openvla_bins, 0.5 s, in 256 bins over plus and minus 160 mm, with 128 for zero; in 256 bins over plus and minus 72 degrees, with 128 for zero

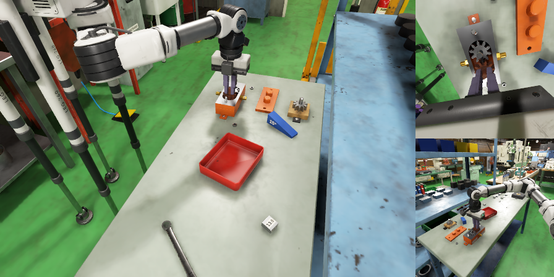R 73 -162 842, 3 73 69, 94 22 -27, 11. Base. Camera 536, -4 -72 -69

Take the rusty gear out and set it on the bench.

144 117 81 128 128 128 1 128 128 128
